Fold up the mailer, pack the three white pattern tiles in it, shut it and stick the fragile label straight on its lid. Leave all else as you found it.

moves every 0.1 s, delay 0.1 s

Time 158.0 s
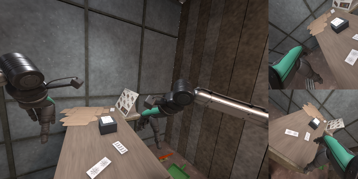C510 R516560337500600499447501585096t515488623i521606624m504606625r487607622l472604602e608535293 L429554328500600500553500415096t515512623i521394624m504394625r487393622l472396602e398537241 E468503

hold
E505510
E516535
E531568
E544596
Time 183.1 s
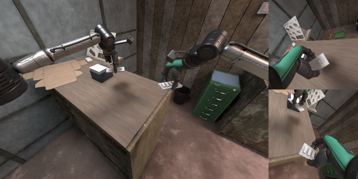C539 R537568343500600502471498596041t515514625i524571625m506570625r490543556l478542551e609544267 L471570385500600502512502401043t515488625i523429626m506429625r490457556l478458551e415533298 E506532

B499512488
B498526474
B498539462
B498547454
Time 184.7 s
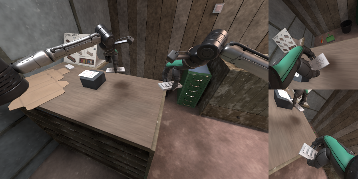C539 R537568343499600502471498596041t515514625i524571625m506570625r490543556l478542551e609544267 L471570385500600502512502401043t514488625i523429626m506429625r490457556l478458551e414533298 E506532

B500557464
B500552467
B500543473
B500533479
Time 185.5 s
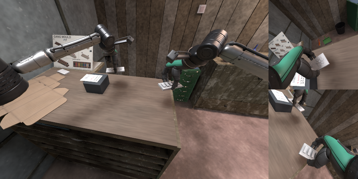C539 R537568343500600502471498596041t515514625i524571625m506570625r490543556l478542551e610544267 L471570385500600502512502401043t514488625i523429626m506429625r490457556l478458551e416533298 E506532

B502527497
B503538495
B505547494
B505554493
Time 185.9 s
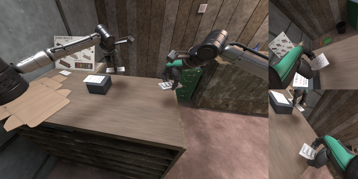C539 R537568343499600502471498596041t515514625i524571625m506570625r490543556l478542551e608544267 L471569385499600502512502401043t514488625i523429626m506429625r490457556l478458551e414533298 E506532

B506560492
B507564491
B507567490
B507569491
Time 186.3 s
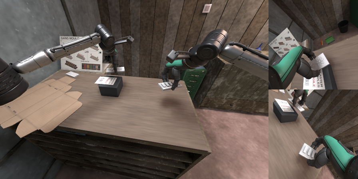C539 R537568343499600502471498596041t515514625i524571625m506570625r490543556l478542551e608544267 L471569385500600502512502401043t514488625i523429626m506429625r490457556l478458551e414533298 E506532

B506569491
Lt500481497i500509498 B507566491
B506563491
B506558492
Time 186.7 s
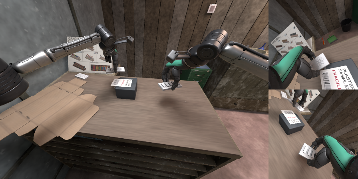C539 R537568343500600502471498596041t515514625i524571625m506570625r490543556l478542551e609544267 L471570385500600502512502401043t514488625i523429626m506429625r490457556l478458551e415533298 E506532

B505551493
B504543495
B503534496
B502524497
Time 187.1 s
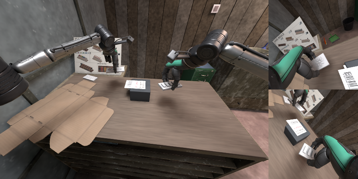C539 R537568343500600502471498596041t515514625i524571625m506570625r490543556l478542551e610544267 L471570385500600502512502401043t513488624i524430626m507429625r490457556l478458551e416533298 E506532

B501513498
hold
Lt502481497m499509498
hold
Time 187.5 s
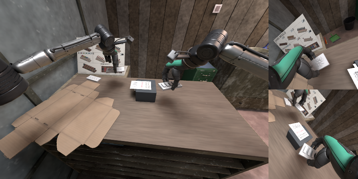C539 R537568343500600502471498596041t515514625i524571625m506570625r490543556l478542551e609544267 L471570385500600502512502401043t513488624i524430626m507429625r490457556l478458551e415533298 E506532

hold
hold
L496507504
L495516508500499500500
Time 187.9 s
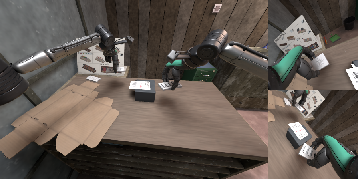C539 R537568343500600502471498596041t515514625i524571625m506570625r490543556l478542551e609544267 L471570385500600502512502401043t514488624i524430626m506429626r490457556l478458551e415533298 E506532

L494528513
L492535517500499500500
L492540514500499500500
L495540508t503481497m500509497
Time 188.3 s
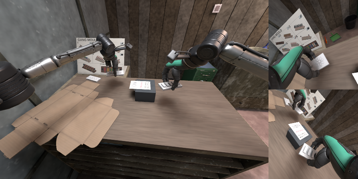C539 R537568343500600502471498596041t515514625i524571625m506570625r490543556l478542551e609544267 L468580390500600501513501401043t514488624i524430626m506429626r490457556l478458551e416537299 E506532

L498536503e502513500
L499531501e501510500
L500522500
L500517499t501486499i499507499m500507498
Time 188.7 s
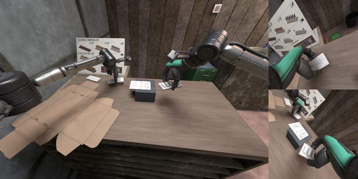C539 R537568343500600502471498596041t515514625i524571625m506570625r490543556l478542551e609544267 L467595392500600501514501401043t515488624i524429626m506429626r490457556l478458551e418543299 E506532

L500510500t500495500i500502500m500502500
L499507500t500501500i500499500m500499500
L500503499t500501500i500499500m500499500
Lt500501500i500498500m500498500
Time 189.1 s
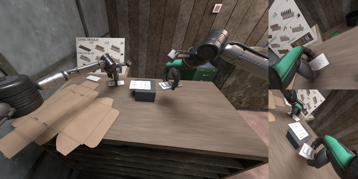C539 R537568343500600502471498596041t515514625i524571625m506570625r490543556l478542551e609544267 L467600392500600502514502401045t515489624i524429626m507429626r490457556l478458551e418545299 E506532

L500501499t500502500i500498500m500498500
L500499500t500505500i500493500m500493500r500501501l500501501
L500493500t500509500i500489500m500485499r500502504
L500485500t500502500i500496499m500492499l501502505
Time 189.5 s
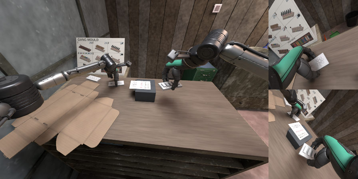C539 R537568343500600502471498596041t515514625i524571625m506570625r490543556l478542551e609544267 L467600392500600502514501401051t515491624i524425626m507425626r490458556l478459551e418545299 E506532

L500475499t500503500i500494500m500494500l500501504
L499470497500502500500t500506500i500491500m500493500r500501505l500501503
L495475493500509500500t500512500i500485500m500488500l500500502
R499499500 L490485488500517500500t500515499i499484500m500485500r500500504e475493489
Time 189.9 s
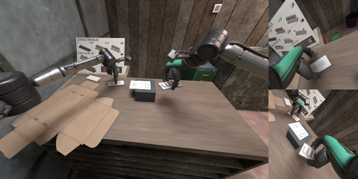C539 R537568343500600502471498596041t515514625i524571625m506570625r490543556l478542551e609544267 L467592392500600502513502401069t515498624i524414626m507413626r490460561l478460556e417542299 E506532

R495500502 L485493484500523500500i499486499m500485500r500500502l501500502
R488500504 L484499481500527500500i500492499r500500502
R473501510500501499500 L483504479499529500500i500496499l500500502
R460500517500502499500 L483504479499530500500
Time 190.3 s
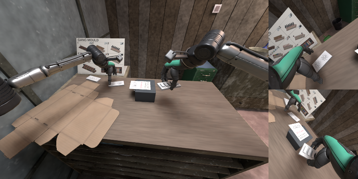C539 R535568344499600502471498596041t515514625i524571625m506570625r490543556l478542551e607544269 L462588386500600502483502402096t515512623i524396625m507395626r490460566l479461558e405541293 E506532

R451501521500502499500 L483503479500530500500
R448501521501502499500 L483503480500529500500
R447501521501503498500t500519497m499486496e453493529 L483503479499529500500
R448500521e451491525 L484503479499529500500
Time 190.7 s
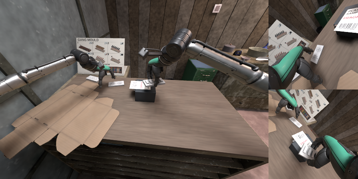C539 R516569351501600501473499596041t514514625i524571625m506570625r490543556l478542551e592544281 L455590377500600502444502417096t515512623i524394624m507394625r490460566l478461559e395544286 E506532

R448500521501502499500e449491521 L484503479499530500500
R448500521501502499500 L484503479499530500500
R448501521501503499500 L483504479499530500500
R448501521502503499500 L483504479499530500500
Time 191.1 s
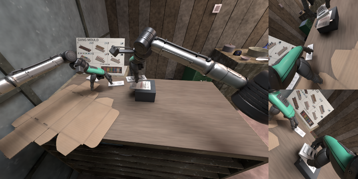C539 R495569360503600501477499597041t515514625i523571625m506570626r490543556l478542551e570540291 L448591369500600501415501448096t515512623i524394624m507394625r490460566l478461559e391546282 E506532

R451503520502502499500e441487503 L483503479500529500500e500500500
R456507518501502499500e445481498 L484503479499529501500e502499500
R470518513e462489496 L484502479499529501500e503499503
R485530507e482505497 L484504479499530501500
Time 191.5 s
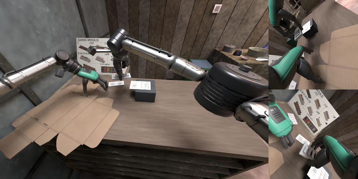C539 R475571368505600502480499598041t515514625i523571625m506570626r490543556l478542551e546535292 L441592360501600501401501487096t515512623i524394624m507394625r490460566l478461559e391547281 E506532

R496539504e496516499 L484504480499530501500
R500541501e502519500 L486504480499528501500
R501540500e503519499 L489509484499522501500
R501535500501500500500 L491514489499515501500
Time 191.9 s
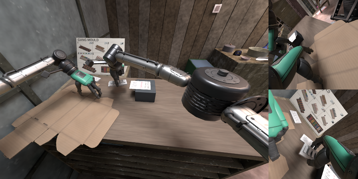C539 R470585370505600502480499598041t515514625i523571625m506570626r490543556l478542551e540539292 L435593352501600501404500528096t515512623i524394624m507394625r490460566l478461559e392547282 E506532

R500526500 L495516494499508500500
R500518499t499514498m500489496 L498515498
R500511499t500505500i500499500m500496499 L500510500
R501507500t500499500i500501500m500501500 L501507500500500501500
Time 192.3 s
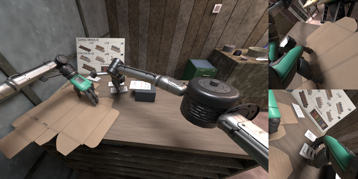C539 R470597370505600503481498598042t515514625i523571625m506570626r490543556l478542551e540545291 L432599349501600500409501542096t515512623i524394624m507394625r490460566l478461559e393549282 E506532

R501504500t500499500i500502500m500501500
Rt500499500i500502500m500502500
Rt500498500i500503500m500502500
R500499501t500495499i500507500m500507499r500499501l500499501
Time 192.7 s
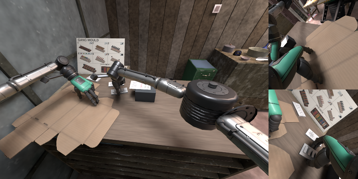C539 R471599370505600503480498598045t514512625i524573625m506572626r490543556l478542551e540546291 L432600349502600500409501542096t515512623i524394624m507394625r490460566l478461559e393549283 E506532

R500493501t500491499i500510500m500512499r500499502l500500503 Lm499499501
R500485500t500495500i500508500r500498506l500499503
R500476500t501500500r500499504l501498506
R500469501t501504500i500502500 Lm499498501
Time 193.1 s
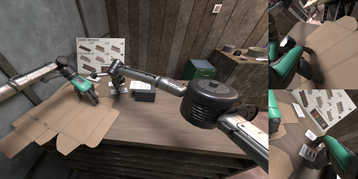C539 R471596370505600503481498598063t514505624i524582625m506583625r490541559l478541553e541545292 L432600349502600500409502542096t515512623i524394624m507394625r490460566l478461559e393549283 E506532

R500461501m501500500r500498503l500500503
R500457501r500498503l500500502e499477501
R499464500r500499503
R500475500
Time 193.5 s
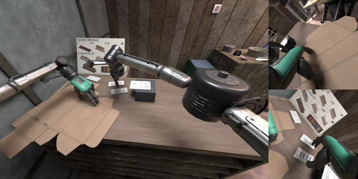C539 R471581370505600503480498598061t515508624i524584625m506585625r490539563l478540558e541538292 L432600349502600500409502542096t515512623i524394624m506394625r490460566l478461559e393549283 E506532

R500486501r500501501
R501494501r500501501 Lm499497500
Rr500501501
hold
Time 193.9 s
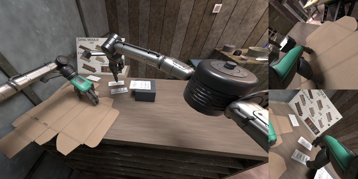C539 R471574370505600503480498598061t515508624i524584625m507585625r490540565l478539559e540534292 L432600349502600500409502542096t515512623i524394624m506394626r490460566l478461559e393549283 E506532

Rr500500501
hold
Lm499497500
hold
hold
R501500501
hold
hold
hold
hold
Lm499496500
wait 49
Lm500496501
hold
hold
hold
hold
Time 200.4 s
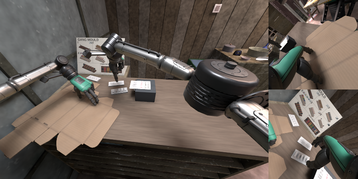C539 R471574370505600503480498598061t515508624i524584625m507585625r490540566l478539559e540534292 L432600349502600500409502542096t515512623i524394624m507393626r490460566l478461559e393549283 E506532

Lm499496499
hold
L501505499
hold
hold
hold
hold
hold
Lm500497500
hold
hold
hold
hold
hold
Lm500498500
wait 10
Lm501498501
hold
Lm501499501
hold
hold
hold
hold
Lm500498500
hold
hold
hold
hold
hold
Lm500499500
hold
hold
hold
R503497495 L500504500501500501500m500499501
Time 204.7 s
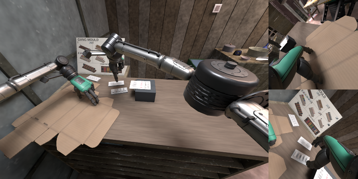C539 R471574370505600503480498598061t515508624i524584625m507585625r490540566l478539559e540534292 L432600349502600500409502542096t515512623i524394624m506393625r490460566l478461559e393549283 E506532

R507492488500499501500 L500505499503500501500
R515486480500497501500e535490503 L500505498505500500500
R523483473499496501500e545488501 L500505498507500499500
R532486472499496500500e551492498 L499506497508500498500
